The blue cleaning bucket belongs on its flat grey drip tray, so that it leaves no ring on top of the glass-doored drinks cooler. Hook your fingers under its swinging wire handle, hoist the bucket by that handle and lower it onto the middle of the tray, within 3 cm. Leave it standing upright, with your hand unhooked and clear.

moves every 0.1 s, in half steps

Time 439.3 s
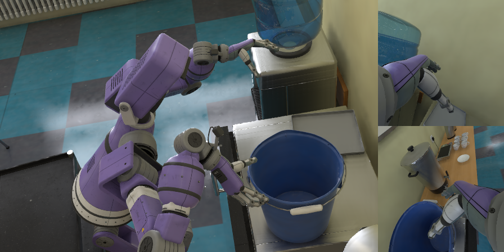C544 R504784471574558533512536408096t515488623i521606624m504606625r487607622e439779418 L522787602573551455435535433096t515512623i521394624m504394625r487393622e445832644

hold
Rt507504501i500503499m500501500
Rt537527501i501509496m500509499r500504499
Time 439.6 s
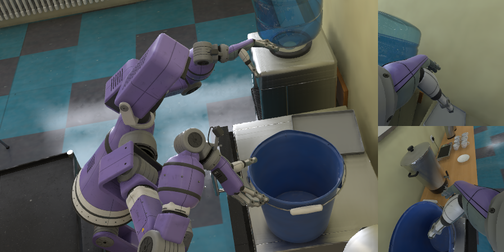C544 R504784471574558533512536408096t516489623i521606624m504606625r487607622e439779418 L522787602573551455435535433096t515512623i521394624m504394625r487393622e445832644

Rt558557487i503525486m500522495r499513495
Rt551582467i505531479m500539482r497528485
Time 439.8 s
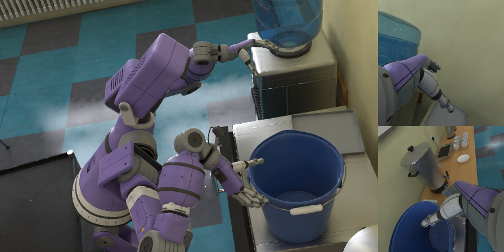C544 R504784471574558533512536408089t550511624i522614621m504616624r487611620e439779418 L522787602573551455435535433096t515512623i521394624m504394625r487393622e445832644

Rt512589453i505530475m500536479r495531480
Rt487563463i503517483
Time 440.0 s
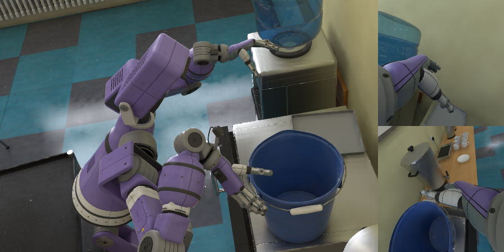C544 R504784471574558533512536408056t580569595i526637605m504644611r485633609e439779418 L522787602573551455435535433096t515512623i521394624m504394625r487393622e445832644

Rt479533481i501505495m501508493r498510491
Rt488510496i500497502m501500500
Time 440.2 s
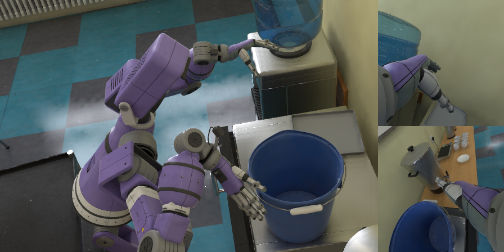C544 R504784471574558533512536408033t564599577i526641600m504652604r483642601e439779418 L522787602573551455435535433096t515512623i521394624m504394625r487393622e445832644

Ri499480512m500488509r500496503
Rt502498502i497457512m500463516r502477513
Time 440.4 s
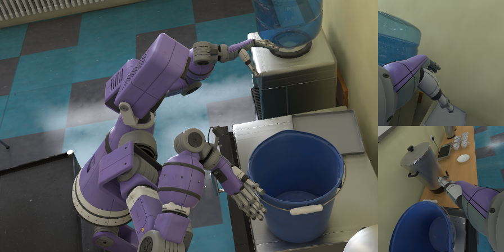C544 R504784471574558533512536408026t560601576i526635605m505649607r483642601e439779418 L522787602573551455435535433096t515512623i521394624m504394625r487393622e445832644

Rt501497502i497449502m500446509r503454513
Rt501498502i498461493m500451500r503449504
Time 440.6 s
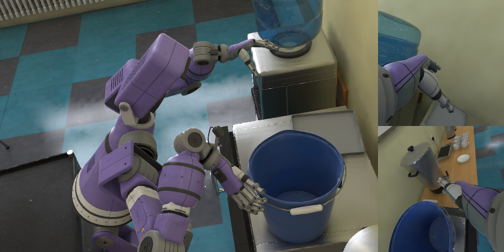C544 R504784471574558533512536408000t562599578i524600613m504616619r484619613e439779418 L522787602573551455435535433096t515512623i521394624m504394625r487393622e445832644

Rt502498502m500468492r502462495
Rt502498502r501481494
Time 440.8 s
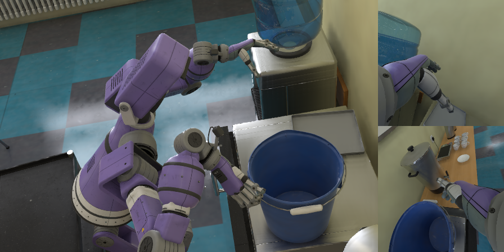C544 R504784471574558533512536408000t561598579i523582606m504589614r486587611e439779418 L522787602573551455435535433096t515512623i521394624m504394625r487393622e445832644

Ri500498499r501493497
Rr500496497
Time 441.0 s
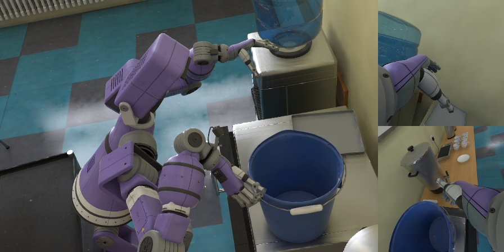C544 R504784471574558533512536408000t563597580i523581605m504584612r487580608e439779418 L522787602573551455435535433096t515512623i521394624m504394625r487393622e445832644

R502504496500498500500t502498500
R507512491500492500500 L499500503
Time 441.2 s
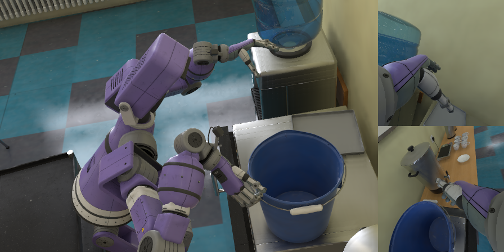C544 R504784471574558533513536408000t564596580i523580605m504584611r487578606e438779418 L522787602573551455435535433096t515512623i521394624m504394625r487393622e445832644

R515526482497484499500 L496500505
R520540472497474499500 L495500508
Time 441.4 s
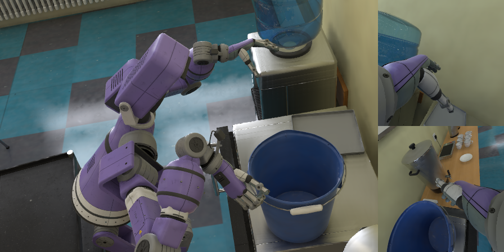C544 R505787469572559537518536408000t565595580i523580605m504584611r486578606e434782417 L522787602573551455435535433096t515512623i521394624m504394625r487393622e444832644

R524550467497468499500 L493500509
R527552463500466500500 L493500511
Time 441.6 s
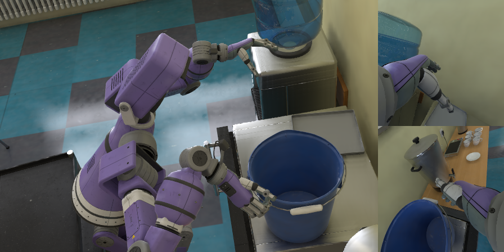C544 R508792466568559544528535411000t565595580i523580605m504584611r486578606e426787415 L521787603573551455435535433096t515512623i521394624m504394625r487393622e443832645

R528552465499464498500 L491500512
R526550466499464498500t499501500 L492500514
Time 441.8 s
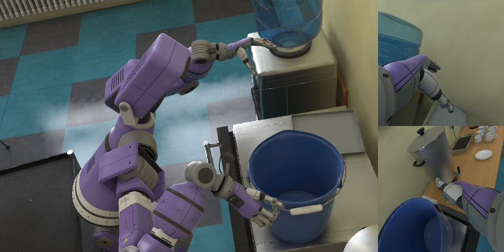C544 R510797463561559552539535415000t565595580i523580605m504584611r486578606e419790414 L521787604573551455435535433096t515512623i521394624m504394625r487393622e442832646

R525548468499464498500 L492500514
R523546472498464497500 L490500515
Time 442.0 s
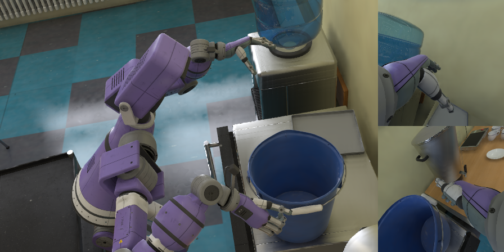C544 R513802460554559560551534421000t564596580i523580605m504584611r486578606e414792414 L520787606573551455435535433096t515512623i521394624m504394625r487393622e440832646

R523546479497466495500 L490500515
R523546484499464494500 L492500514
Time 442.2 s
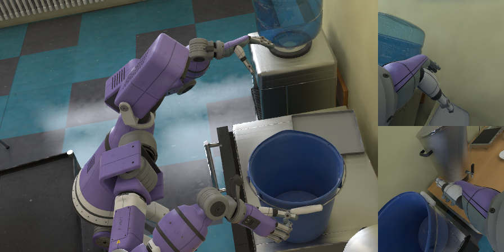C544 R515807458547559566561533427000t564596580i523580605m504584611r486578606e411792414 L519787608573551455435535433096t515512623i521394624m504394625r487393622e439832647

R523544491499466494500 L494500513
R523544496498466492500e506506499 L495500510
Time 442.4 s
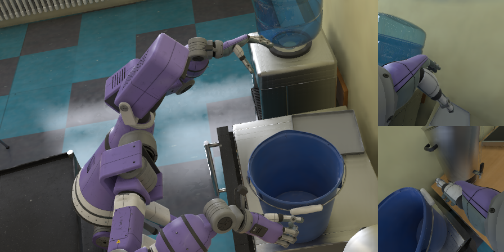C544 R517812457539558571570531436000t564596580i523580605m504584611r486578606e411792414 L518787609573551455435535433096t515512623i521394624m504394625r487393622e437833648

R517536501495472491500e508506498 L495500508
R513524502496482493500e508502498 L497500507
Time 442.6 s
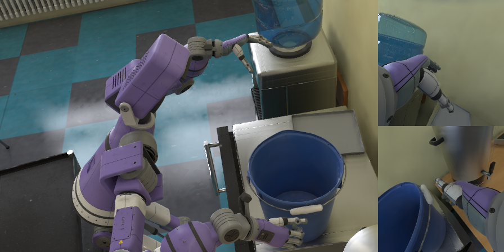C544 R519816457533559574578528444000t564596580i523580605m504584611r486578606e412793414 L517787610573551455435535433096t515512623i521394624m504394625r487393622e437833648

R508512502497490495500e503498498
Re502500499
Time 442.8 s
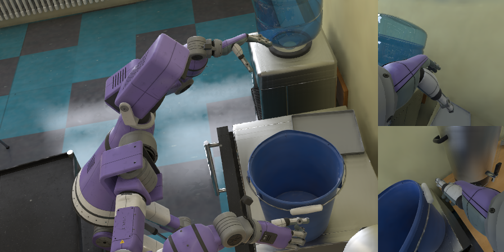C544 R520817457531559575581525447000t564596580i523580605m504584611r486578606e412793414 L517787610573551455435535433096t515512623i521394624m504394625r487393622e436833648

hold
hold
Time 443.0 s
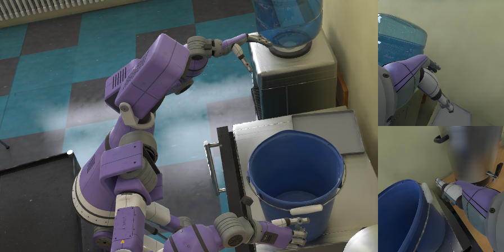C544 R520817457531559575581525447000t564596580i523580605m504584611r486578606e412793414 L517787610573551455435535433096t515512623i521394624m504394625r487393622e436833648

hold
R504502507503500501500
R509502515
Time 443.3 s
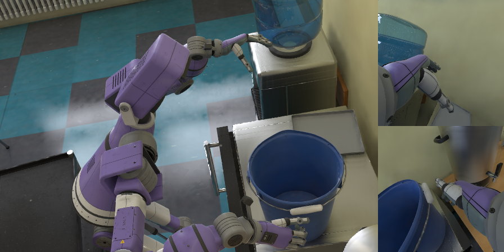C544 R520817458531559575581525447000t564596580i523580605m504584611r486578606e413793414 L517787610573551455435535433096t515512623i521394624m504394625r487393622e436833648

R516504527
R522502536
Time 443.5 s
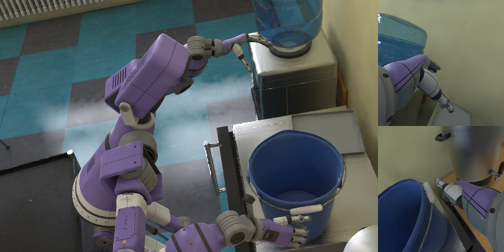C544 R521818460531558575581526447000t564596580i523580605m504584611r486578606e415792414 L517787610573551455435535433096t515512623i521394624m504394625r487393622e436833648

R522494536
R515482526
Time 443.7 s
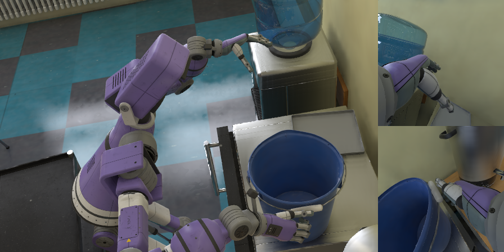C544 R524817464531558575581526447000t564596580i523580605m504584611r486578606e419792414 L517787610573551455435535433096t515512623i521394624m504394625r487393622e436833648

R508468514
R502460503
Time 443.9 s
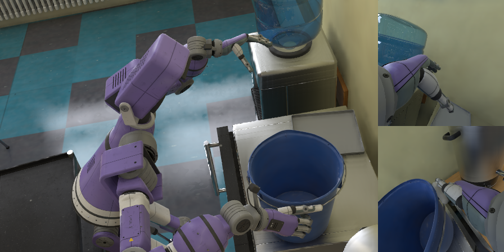C544 R525815466531558575581526447000t564596580i523580605m504584611r486578606e421791414 L517787610573551455435535433096t515512623i521394624m504394625r487393622e436833648

R500454500
R500452500
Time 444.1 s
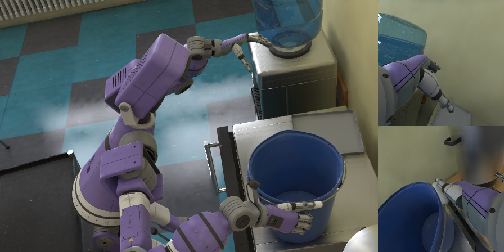C544 R525810466531558575581526447000t564596580i523580605m504584611r486578606e421791414 L517787610573551455435535433096t515512623i521394624m504394625r487393622e436833648

R499452505
R498450513503498501500
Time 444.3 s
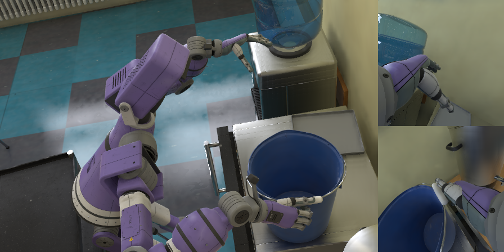C544 R525805466531558575581526447000t564596580i523580605m504584611r486578606e422790414 L517787610573551455435535433096t515512623i521394624m504394625r487393622e436833648

R499450526505498501500
R499450540507500500500
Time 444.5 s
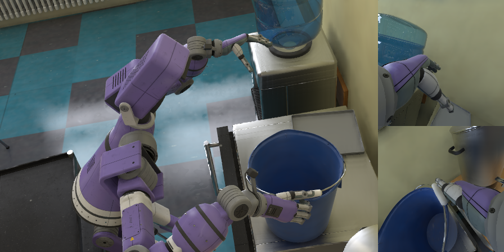C544 R525800468530557577581527448000t564596580i523580605m504584611r486578606e424789414 L517787610573551455435535433096t515512623i521394624m504394625r487393622e436833648

R496454556509500499500
R494456564510500501500
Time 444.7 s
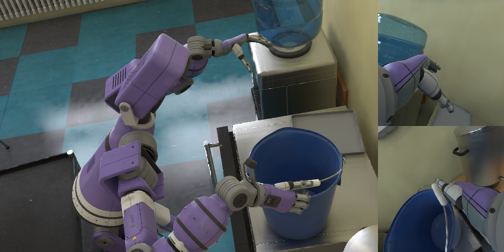C544 R524795474530554578581529449000t564596580i523580605m504584611r486578606e427788415 L517787610573551455435535433096t515512623i521394624m504394625r487393622e436833648

R495454566512500500500
R494450564513500502500
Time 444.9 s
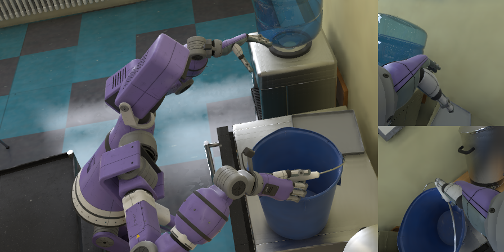C544 R524790481530551580581531450000t564596580i523580605m504584611r486578606e431787415 L517787610573551455435535433096t515512623i521394624m504394625r487393622e436833648

R495450566514498501500e538476512
R495454569514498501500i501500500e533474513
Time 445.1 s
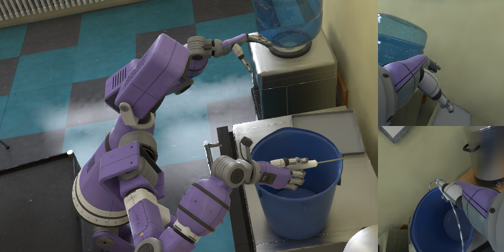C544 R523784488530547583581534452000t564596580i523580605m504584611r486578606e435785417 L517787610573551455435535433096t515512623i521394624m504394625r487393622e436833648

R494464571514500501500e536474513
R494472571514500501500
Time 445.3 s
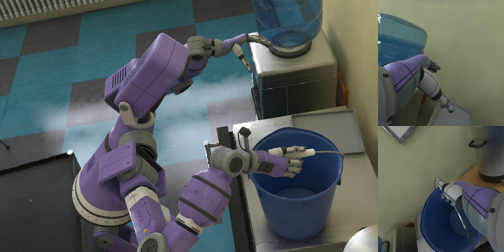C544 R522780495530543585580537453000t564596580i524580605m504584611r486578606e439782418 L517787610573551455435535433096t515512623i521394624m504394625r487393622e436833648

R495478566512500500500
R495488557510500501500
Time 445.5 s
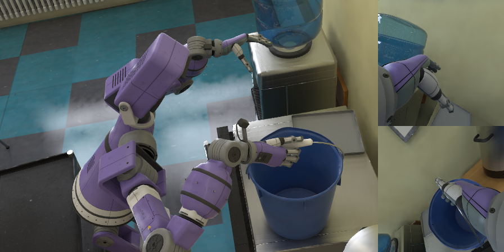C544 R522777503530539587580539455000t564596580i524581605m504584611r486578606e443780420 L517787610573551456435535433096t515512623i521394624m504394625r487393622e436833648

R496496540i499500500
R498498524504500500500
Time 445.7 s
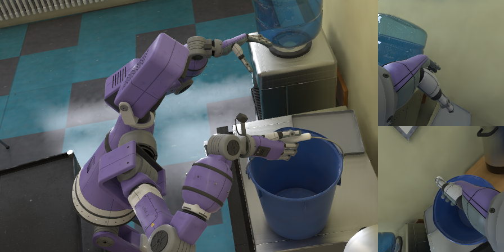C544 R522777507530537588580541456000t564596580i524581605m504584611r486578606e446779421 L517787610573551455435535433096t515512623i521394624m504394625r487393622e436833648

R501494509514500501500
R501488502530498503500
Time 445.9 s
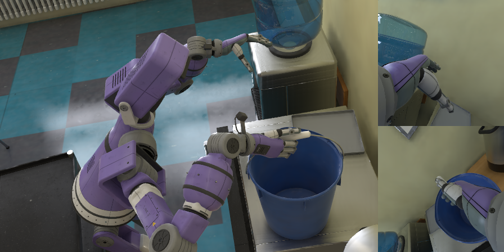C544 R522776509530534589580542458000t564596580i523581605m504584611r486578606e446779421 L517787610573551455435535433096t515512623i521394624m504394625r487393622e436833648

R500486496537500503500
R500484496539500502500
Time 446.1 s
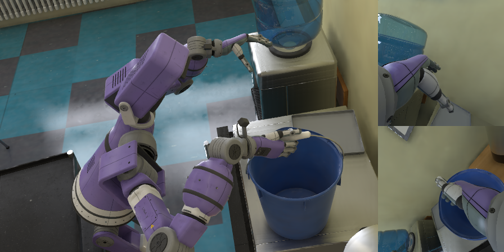C544 R522774509529522593580549464000t564596580i523581605m504584611r486578606e444781420 L517787610573551455435535433096t515512623i521394624m504394625r487393622e436833648

R500484496536500502500
R501480497532500502500
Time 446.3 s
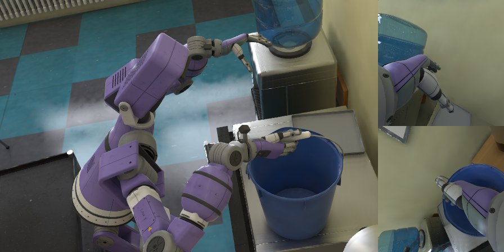C544 R522772508529509595579554471000t564596580i523581605m504584611r486578606e441783419 L517787610573551455435535433096t515512623i521394624m504394625r487393622e436833648

R499472498520500502500
R500462500
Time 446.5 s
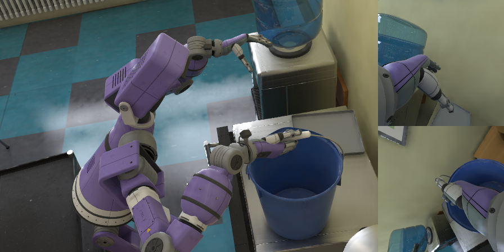C544 R522769508529502596578557475000t564596580i522581605m504584611r486578606e440783418 L517787610573551455435535433096t515512623i521394624m504394625r487393622e436833648

R500454500i501499500
R500454500
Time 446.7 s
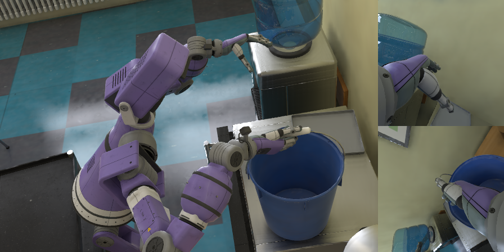C544 R522765508529501596578557476000t564596580i522581605m504584611r486578606e442782419 L517787610573551455435535433096t515512623i521394624m504394625r487393622e436833648

R498470501i502498500
R498488501
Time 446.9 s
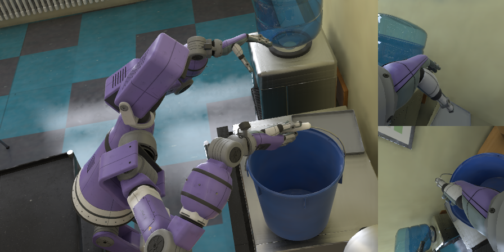C544 R522761508529501596578557476000t564596580i522581605m504584611r486578606e443781419 L517787610573551455435535433096t515512623i521394624m504394625r487393622e436833648

R500496500
hold
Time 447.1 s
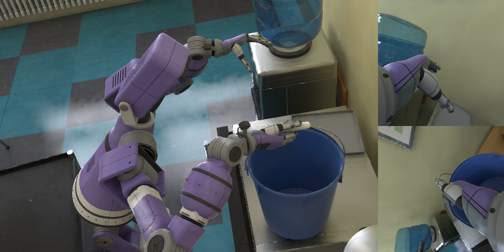C544 R522761508529501596578557476000t564596580i523581605m504584611r486578606e443781419 L517787610573551455435535433096t515512623i521394624m504394625r487393622e436833648

hold
hold
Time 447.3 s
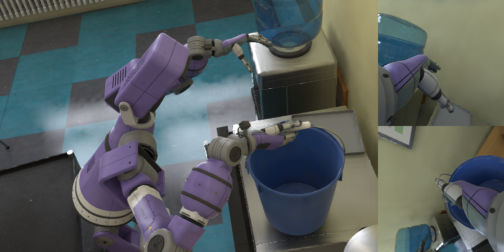C544 R522761508529501596578557476000t564596580i523581605m504584611r486578606e443781419 L517787610573551455435535433096t515512623i521394624m504394625r487393622e436833648

hold
R500500504i501498500e498492501
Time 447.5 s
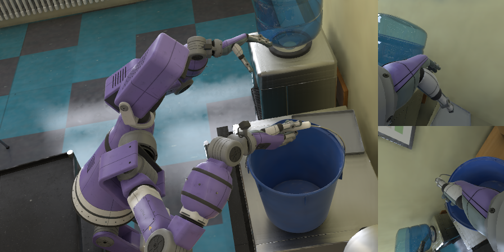C544 R522761508529501596578557476000t564596580i523581605m504584611r486578606e443781419 L517787610573551455435535433096t515512623i521394624m504394625r487393622e436833648

R504498511502500499500
R509496523
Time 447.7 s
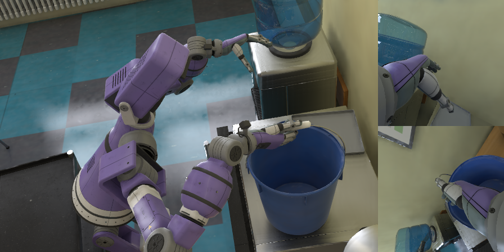C544 R522761509529500596579557476000t564596580i523580605m504584611r486578606e443780420 L517787610573551455435535433096t515512623i521394624m504394625r487393622e436833648

R515498533503500498500
R521498546504500500500
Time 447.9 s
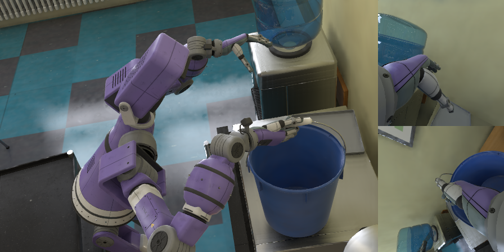C544 R524761513529499596579557477000t564596580i523580605m504584611r486578606e446779421 L517787610573551455435535433096t515512623i521394624m504394625r487393622e436833648

R524498556504500500500
R530496569506500499500
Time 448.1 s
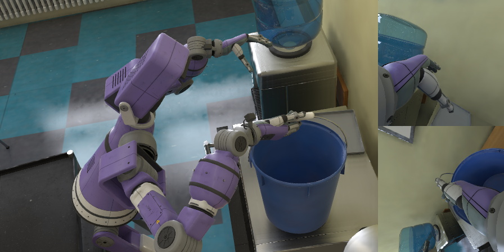C544 R526761518528497596578558479000t564596580i523580605m504584611r486578606e451778424 L517787610573551456435535433096t515512623i521394624m504394625r487393622e436833648

R536496579506500499500
R542496594506500499500e574474558
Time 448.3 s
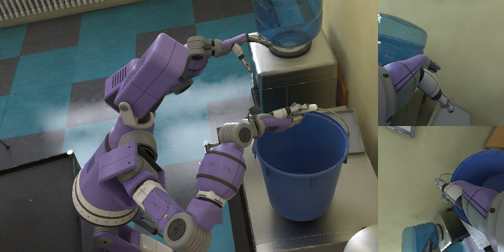C544 R530760526528494596579559480000t564596580i523580605m504584611r486578606e458776428 L517787610573551456435535433096t515512623i521394624m504394625r487393622e436833648

R548496604506500499500i500499500e580474571
R551496612506502499500e583480583
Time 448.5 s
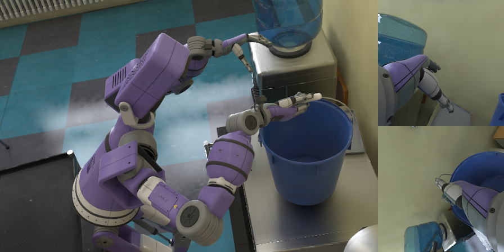C544 R535760537528492596579559482000t564596580i523580605m504584611r486578606e466773435 L517787610573551456435535433096t515512623i521394624m504394625r487393622e436833648

R552498618507502500500e580482594
R555496623
